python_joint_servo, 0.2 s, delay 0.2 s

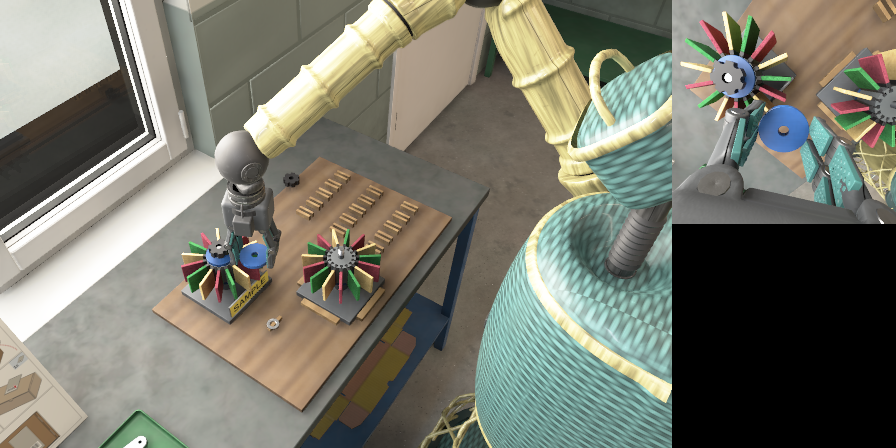R joints 141 1 51 101 -37 -58 127, 620 172 186, 1 0 -100, -88 -47 -1, 56. Torso joints 446. Camera 60 681 1046, 40 -56 -73, -81 -59 0
arm.servo_j([2.461, 0.019, 0.893, 1.764, -0.638, -1.009, 2.210])
arm.gripper.move(0.056)
torso.move(0.446)

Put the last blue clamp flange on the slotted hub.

arm.servo_j([2.565, 0.177, 0.840, 2.019, -0.678, -0.943, 2.224])
arm.gripper.move(0.052)
